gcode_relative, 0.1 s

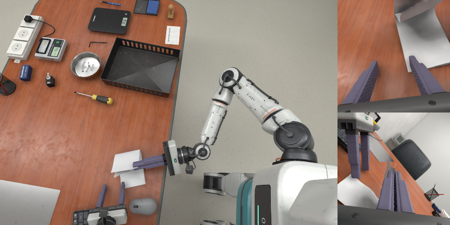R 526 -126 859, 94 34 -7, 30 -72 63, 2. L 619 -36 758, 18 -69 -70, -97 -26 0, 64. Camera 396 -53 1683, 4 -35 -94, -99 -14 1

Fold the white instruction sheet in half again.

T1 G91 G1 X-1.9 Y9.1 Z-7.5 A-4.9 B-0.9 C0.2 S0.5
